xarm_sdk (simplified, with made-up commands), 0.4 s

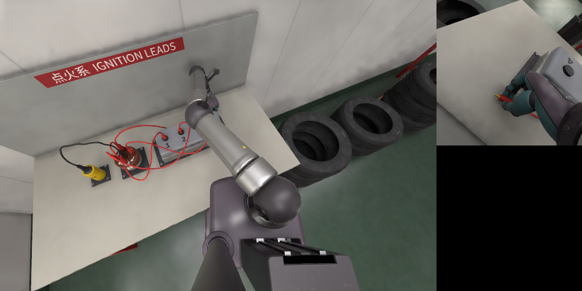R 652 174 31, 29 2 -96, -78 -58 -25, 10, tips 15 31 125, 24 56 125, 6 57 125, -10 41 62, -21 40 56. Base. Camera 5 155 837, 43 -1 -90, -2 -100 0
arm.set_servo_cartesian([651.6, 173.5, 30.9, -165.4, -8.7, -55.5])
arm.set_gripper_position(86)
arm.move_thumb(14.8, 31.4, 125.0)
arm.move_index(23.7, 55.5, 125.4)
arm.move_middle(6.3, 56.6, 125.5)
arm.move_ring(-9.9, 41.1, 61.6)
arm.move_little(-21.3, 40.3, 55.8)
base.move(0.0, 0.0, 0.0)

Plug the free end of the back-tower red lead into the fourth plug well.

arm.set_servo_cartesian([650.9, 174.0, 62.3, -165.4, -8.7, -55.5])
arm.set_gripper_position(0)
arm.move_thumb(15.3, 41.0, 122.6)
arm.move_index(22.8, 50.8, 123.8)
arm.move_middle(6.5, 52.1, 123.9)
arm.move_ring(-10.0, 41.4, 62.0)
arm.move_little(-21.0, 40.3, 55.8)
base.move(-0.1, 0.0, 0.0)
